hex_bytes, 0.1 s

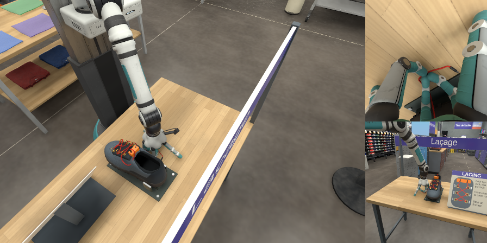R -121 850 478, 0 100 0, -63 0 -78, 4, tips 0 -10 132, 113 -37 129, 7 8 133, -7 8 133, -112 -37 129. Base. Camera 849, 0 80 61, 100 0 0

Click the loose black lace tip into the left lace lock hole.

800800800800800800FFF8008157FE8008008007F37E88068127E680C800800800800800800
